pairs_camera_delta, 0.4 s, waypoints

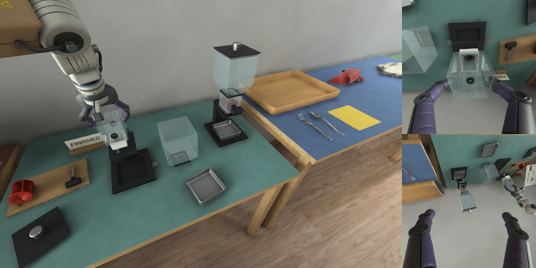R 419 -58 288, -59 -9 80, -80 12 -58, 126, tips 0 -74 146, 0 74 147. L -280 -39 540, -14 50 85, -92 26 -30, 64, tips 0 44 146, 0 -37 146. Base. Camera 589, 0 -75 -66

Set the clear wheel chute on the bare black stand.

R: position x=+0 y=+0 z=+0 | L: position x=-1 y=+5 z=+7 rotation rx=+0.3 ry=-0.1 rz=+0.0 grip=-15 thumb thumb_x=+0 thumb_y=-20 thumb_z=-3 index index_x=+0 index_y=+27 index_z=-7 | base forward=+1 left=+0 turn_left=+0.0
